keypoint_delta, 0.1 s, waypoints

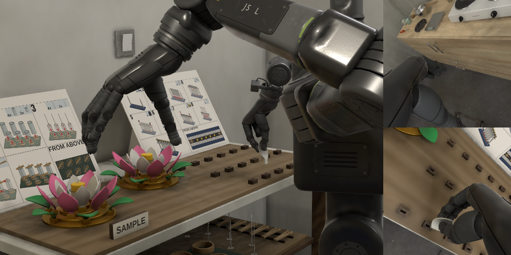R 187 403 1765, 21 96 -17, -74 27 61, 0, tips 15 39 124, 24 53 125, 6 53 125, -10 41 57, -22 41 51. L -86 187 882, 0 100 0, 98 0 18, 96, tips 15 12 123, 21 -106 124, 4 -106 125, -13 -107 122, -28 -104 102. Base. Camera 504, 0 19 98, 100 3 0

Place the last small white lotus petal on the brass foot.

R499480500502499499502499499t501509497i499495498m499496498r500502499l501498501 L500500500500500499500500501 B500500500
